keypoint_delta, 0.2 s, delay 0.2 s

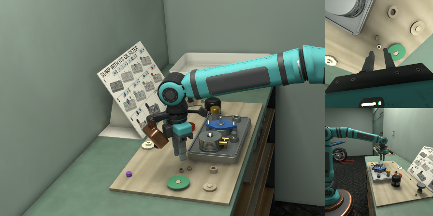R -11 709 1213, 0 100 0, 43 0 -90, 27. Camera 788, -4 41 91, 100 10 0

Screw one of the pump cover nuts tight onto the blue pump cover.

R499522498490500495509500507
